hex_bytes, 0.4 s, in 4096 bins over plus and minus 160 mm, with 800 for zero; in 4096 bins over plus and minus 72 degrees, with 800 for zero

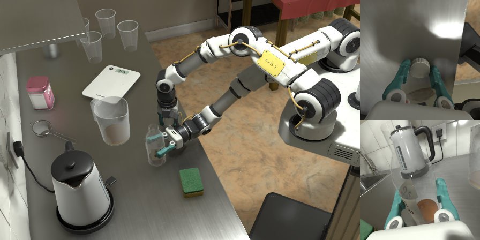R -122 1037 955, -84 0 -54, -54 0 84, 60. L -80 1081 1122, 0 100 0, 99 0 -10, 36. Camera 2018, -2 69 72, 100 4 0

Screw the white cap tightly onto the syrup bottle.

8008008008008008004AA7FC80754D80280551AA38
